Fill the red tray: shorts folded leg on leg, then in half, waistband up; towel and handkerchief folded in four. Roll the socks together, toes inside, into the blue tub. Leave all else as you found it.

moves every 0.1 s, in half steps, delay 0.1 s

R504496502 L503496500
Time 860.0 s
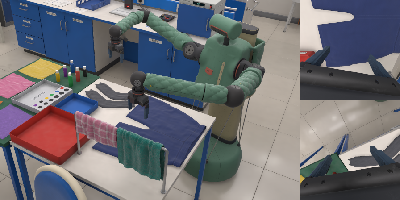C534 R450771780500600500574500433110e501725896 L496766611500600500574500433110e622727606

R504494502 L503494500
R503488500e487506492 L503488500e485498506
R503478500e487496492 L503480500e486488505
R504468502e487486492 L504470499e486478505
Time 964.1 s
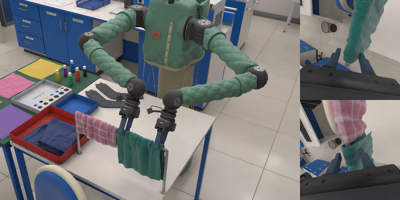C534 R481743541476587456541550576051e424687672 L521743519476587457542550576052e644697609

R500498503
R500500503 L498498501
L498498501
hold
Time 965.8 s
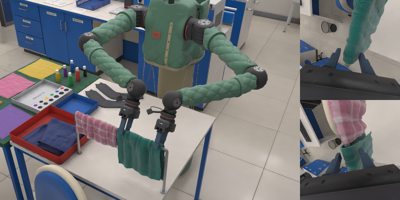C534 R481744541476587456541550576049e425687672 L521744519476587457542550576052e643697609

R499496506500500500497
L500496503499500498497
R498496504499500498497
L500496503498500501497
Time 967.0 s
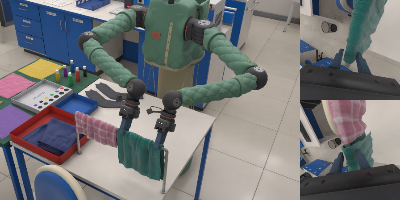C534 R481744541476587456542550576037e424686672 L521744519476587456542550576037e644698609

hold
R500498503500500500497 L500496503500500500497
hold
R498496504500500500497 L498496504500500500497
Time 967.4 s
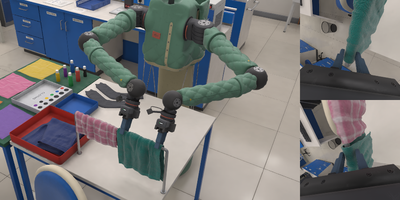C534 R481744541476587456542550576031e425686672 L521744519476587456542550576031e644698609

hold
R500496503500500500497 L500496503499500498497
hold
R501496504500500500497 L500496503500500500497
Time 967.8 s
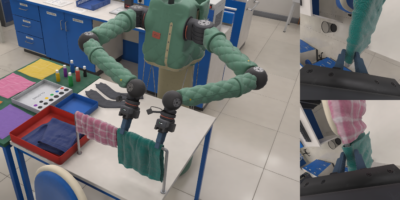C534 R481744541476587457542550576023e425686672 L521744519476587456542550576023e643698608

hold
R501496504500500500497 L499496506500500500497
hold
hold
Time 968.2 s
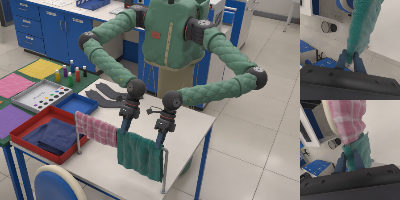C534 R481744541476587457542550576021e425686672 L521744519476587456542550576021e643698608

hold
R499496506499500498497 L501496504500500500497
hold
R499496506500500500500
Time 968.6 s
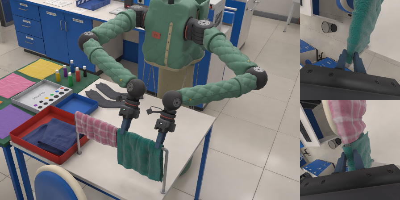C534 R481744541476587456542550576020e424686672 L521744518476587456542550576020e644698609

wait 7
L499494506
R501494504
L501492504
R500492507 L501492504
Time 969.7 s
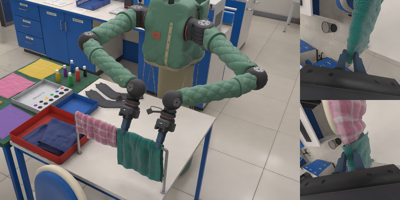C534 R481744541476587456542550576020e424686672 L521743519476587456542550576020e644698609

hold
R502492506 L499492506
R502490506 L500490507
hold
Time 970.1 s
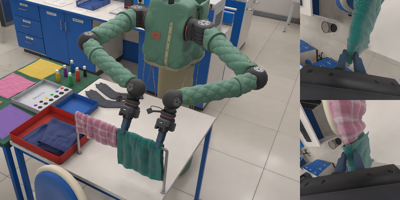C534 R481743541476587456542550576020e424686672 L521743519476587456542550576019e644697609

R502490509 L501492504
L501492504
R500494507
R501496504500500500497 L501494504500500500497
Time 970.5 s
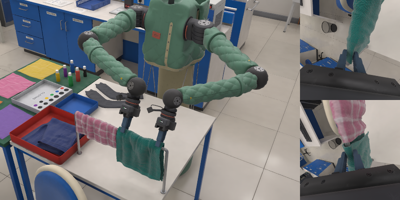C534 R481742542476587456542550576019e424685672 L521742519476587456542550576018e644697609

R501496504
R501496504 L499494506
R499494506500500500497 L499494506500500500497
R499494506 L501494504
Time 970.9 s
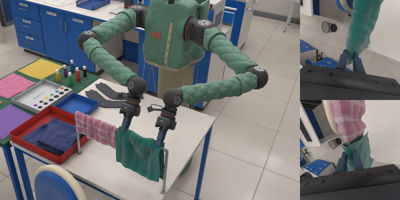C534 R482741542476586456542550576015e424685672 L522741520476587456542550576015e644697609

R499494506500500500497 L501494504500500500497
L501494504
R500494503 L499494506
R501494504500500500497 L499494506500500500497
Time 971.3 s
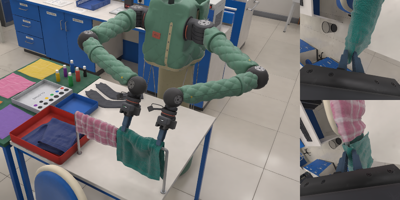C534 R482741542476586456542550576014e424685672 L522741520476587456542550576013e645697609

R499492506 L499494506
R499492506 L501494504499500498497
hold
R501494504 L500494503500500500497
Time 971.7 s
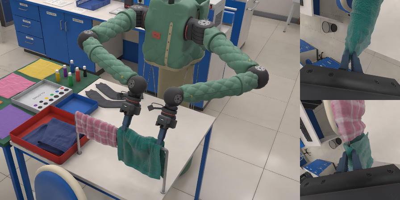C534 R482740542476586456542550576013e424685672 L522740520476587456542550576008e645697609

R499494506 L498494504
R499492506 L498494504
L499492506
R501494504
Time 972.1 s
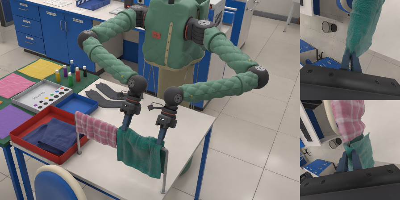C534 R482740543475586456542550576013e423684672 L522739521476587456542550576006e645697609

R501494504 L501494504500500500508
hold
hold
hold
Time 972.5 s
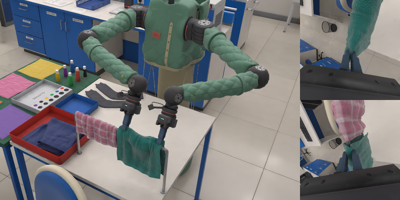C534 R482739543475586456542550576013e423684672 L522739521476587456542550576006e645696609

hold
hold
hold
hold
